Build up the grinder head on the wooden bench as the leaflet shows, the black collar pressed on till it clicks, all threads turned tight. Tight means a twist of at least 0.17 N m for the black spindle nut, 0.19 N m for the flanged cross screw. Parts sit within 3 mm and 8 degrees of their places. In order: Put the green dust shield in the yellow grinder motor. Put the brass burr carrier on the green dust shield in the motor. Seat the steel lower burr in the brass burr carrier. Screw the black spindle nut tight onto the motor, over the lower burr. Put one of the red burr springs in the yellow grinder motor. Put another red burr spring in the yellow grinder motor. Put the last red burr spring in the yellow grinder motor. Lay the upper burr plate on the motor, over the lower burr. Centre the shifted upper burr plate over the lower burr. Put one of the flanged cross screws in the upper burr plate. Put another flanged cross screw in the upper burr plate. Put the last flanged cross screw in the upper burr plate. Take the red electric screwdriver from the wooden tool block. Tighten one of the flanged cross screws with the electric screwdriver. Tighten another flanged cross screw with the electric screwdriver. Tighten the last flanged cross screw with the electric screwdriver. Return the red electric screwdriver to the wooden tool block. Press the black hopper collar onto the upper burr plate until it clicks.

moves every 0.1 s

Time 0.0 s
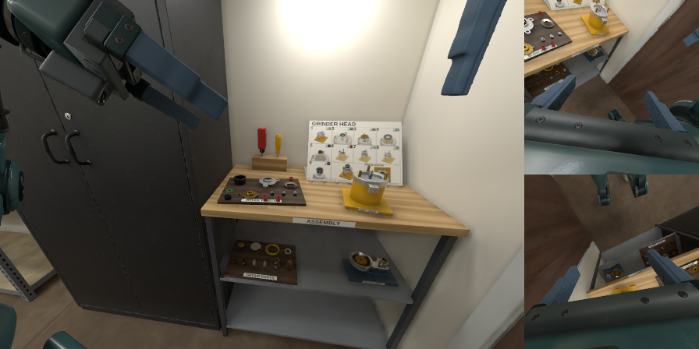C522 R555500288499600500407499536110e589480231 L483506308574561530551480416110e395530308 E521523

hold
R500499500 L500499500
R500495500e500495500 L500495500e500495500
R500490500e500490500 L500490500e500490500
R500485500e501484500 L500485500e499485500
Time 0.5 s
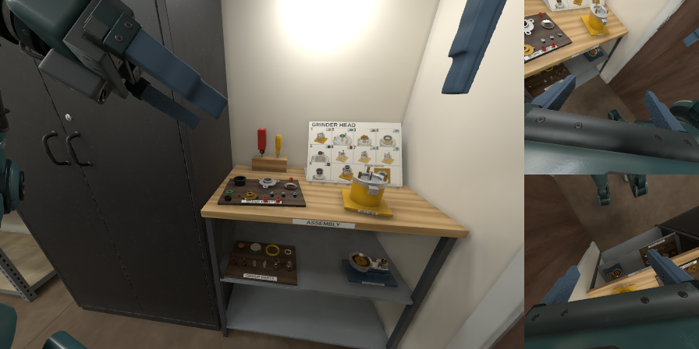C522 R555500288499600500407499536110e589480231 L483506308574561530551480416110e396529308 E521523

R500481500e501480500 L500481500e499481500
R500477500e500477500 L500476500e500477500
R500473500e498477501 L500473500e502474501
R500473500e498477501 L500474500e503475501
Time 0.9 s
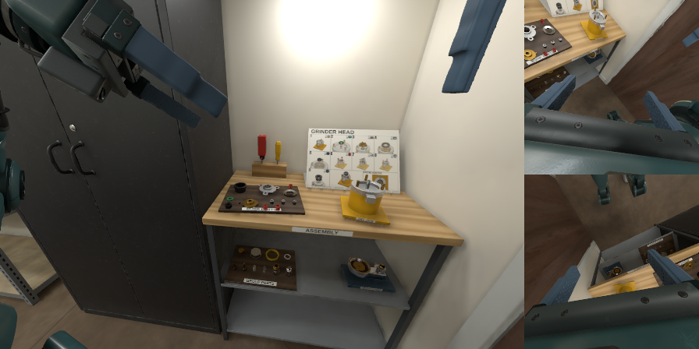C522 R555499288499600500407499536110e588480231 L483505308574561530550480416110e396529308 E521523

R500475500e498477500 L500475500e502476501
R500478500e499477499 L500477500e501478500
R500478500e499478499 L500478500e500478500
R500479500e501479500 L500480500e499479500
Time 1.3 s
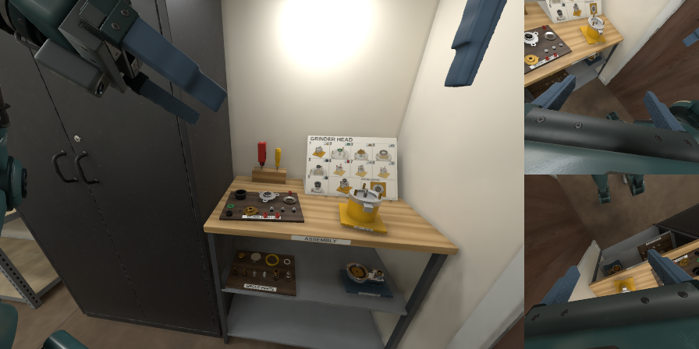C522 R555498288499600500407499536110e588480231 L482504308574561530551480416110e396528309 E521523

R500479500e501479500 L500479500e500479500
R500480500e501479500 L500479500e500479500
R500478500e499478500 L500478500e500478500
R500479500e501478500 L500479500e499478499
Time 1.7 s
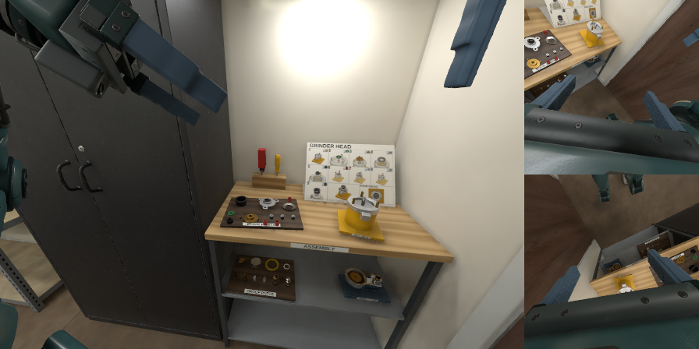C522 R555498288499600500407499536110e588480231 L482505308574561530551480416110e396529309 E521523

R500478500e501478500 L500478500e499478500
R500478500e500478500 L500478500e500478500
R500477500e499478500 L500477500e501478500
R500478500e499478500 L500478500e500478500
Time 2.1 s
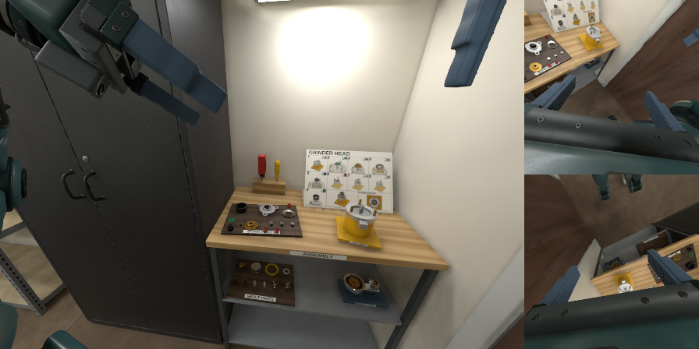C522 R555498288499600500407499536110e588480231 L482504308574561530551480416110e396529309 E521523

R500478500e500478500 L500478500e500478500
R500478500e499478500 L500478500e500478500
R500479500e501479500 L500479500e500479500
R500480500e501479501 L500480500e499479500
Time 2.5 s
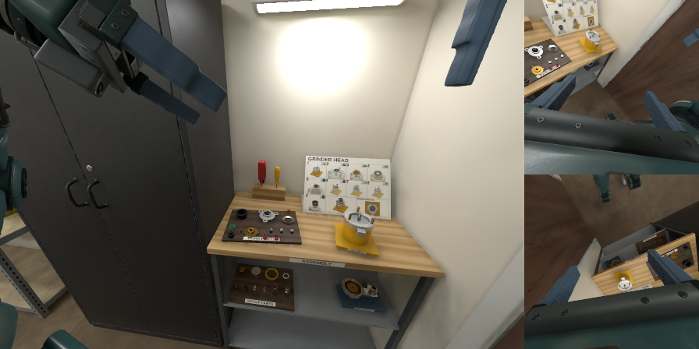C522 R555498288499600500407499536110e588480231 L482504308574561530551480416110e396529309 E521523

R500479500e500478500 L500479500e500478500
R500478500e500478500 L500478500e500478500
R500479500e501479500 L500479500e499479499
R500483500e503480499 L500483500e497481498
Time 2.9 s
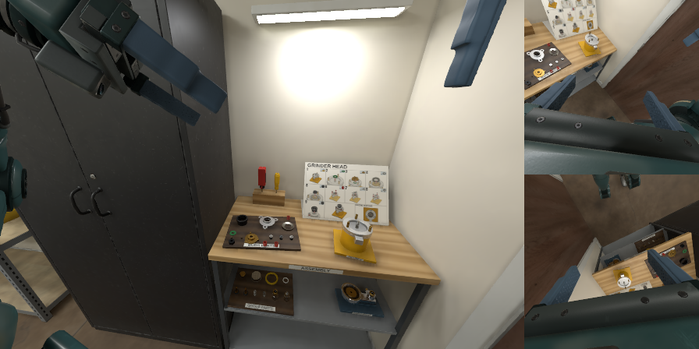C522 R555498288499600500407499536110e588480231 L482505308574561530551480416110e396529309 E521523

R500489500e503483499 L500488500e497486498
R500494500e502490499 L500493500e498492499
L500498500
hold
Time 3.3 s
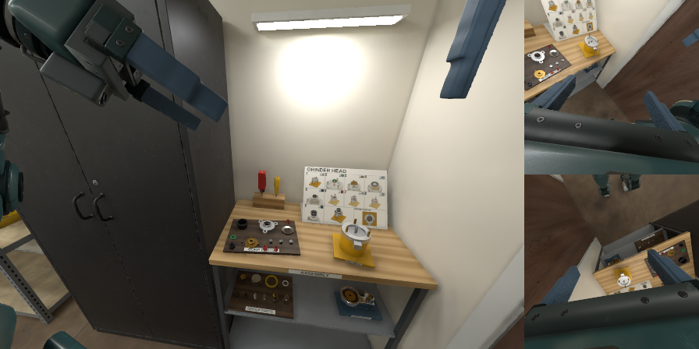C522 R555501288500600500407499536110e589481231 L482507308574560530551480416110e395530308 E521523

hold
hold
R500499500
B503502507
B510506520
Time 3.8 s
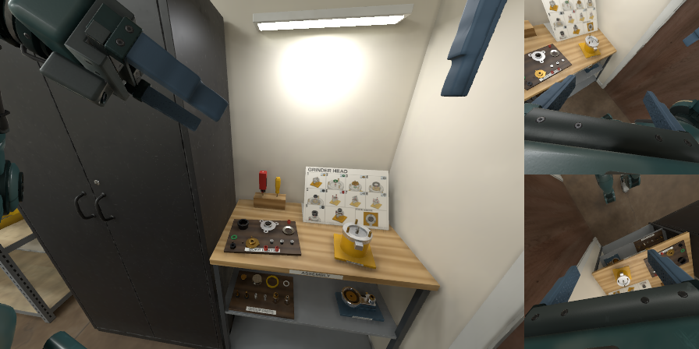C522 R555500288499600501407499536110e589481230 L483506308574561530551480416110e396530309 E521523

B518511536
B525515549
B530519561
B533522569
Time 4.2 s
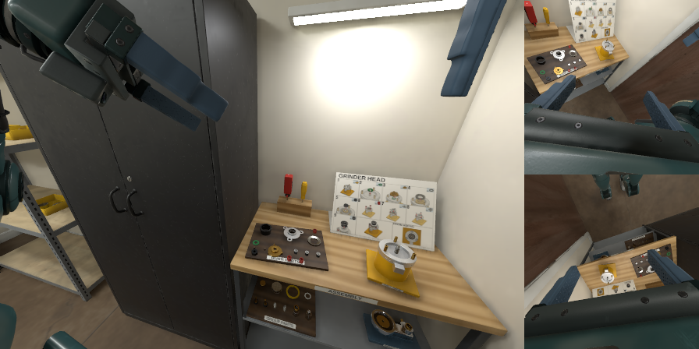C522 R555500288499600500407499536110e589480226 L482506308574561530551480416110e398530309 E521523

B535524575
B536524576
B535523573
B532521567
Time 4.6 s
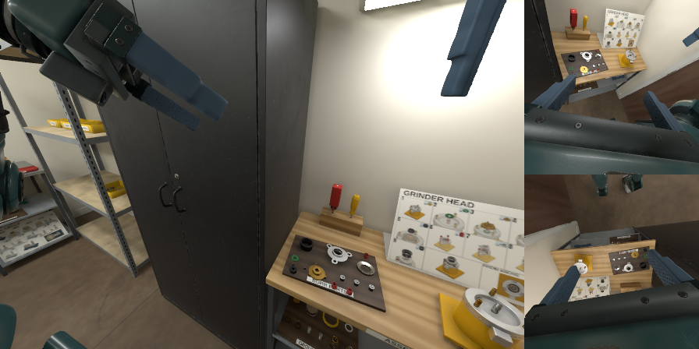C522 R555500288499600500407499536110e589480226 L482506308574561530551480416110e398530308 E521523

B528518558
B522514546
B515509531
B507504516
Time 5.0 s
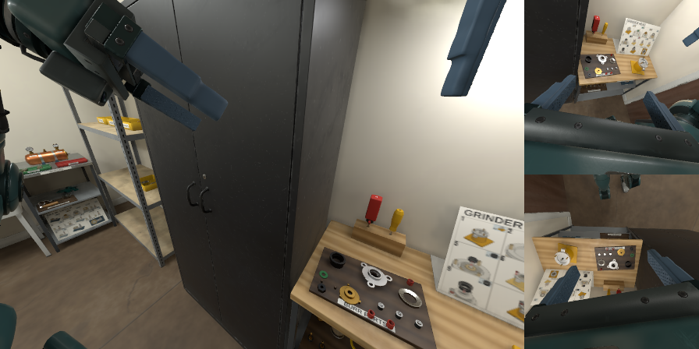C522 R555500288500600500407500536110e589480229 L483506308574560530550480416110e396530307 E521523

hold
hold
hold
hold
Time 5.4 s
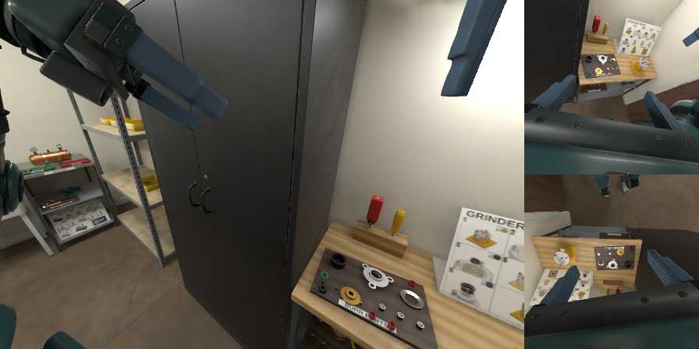C522 R555500288499600500407499536110e589480231 L483506308574561530551480416110e395530308 E521523

hold
E489503
E465511
E432522
